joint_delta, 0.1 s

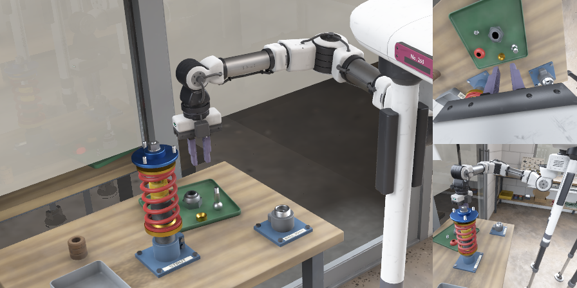R joints -2 98 -88 93 -82 92 -84, 592 409 166, -1 0 -100, 0 -100 0, 23. Torso joints 561. Base. Camera -935 875 991, 85 -28 -44, -35 -93 -7

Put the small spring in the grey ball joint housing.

R447471467393468476442500 B500500500
